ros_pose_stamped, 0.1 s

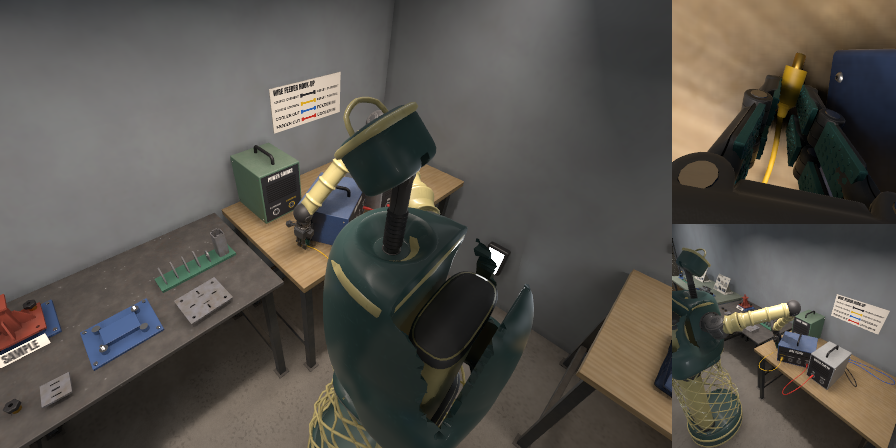R 679 -276 25, 19 -12 -97, 16 -97 16, 17. Base. Camera -216 487 1124, 51 -57 -64, -74 -68 1
pose: {position: {x: 0.6790, y: -0.2758, z: 0.0248}, orientation: {x: 0.990, y: 0.088, z: 0.089, w: 0.071}}
gripper: {position: 0.0174}
base: {forward: 0.0000, left: 0.0000, turn_left: 0.000}

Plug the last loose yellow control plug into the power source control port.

pose: {position: {x: 0.6812, y: -0.2554, z: 0.0293}, orientation: {x: 0.994, y: 0.066, z: 0.081, w: 0.024}}
gripper: {position: 0.0004}
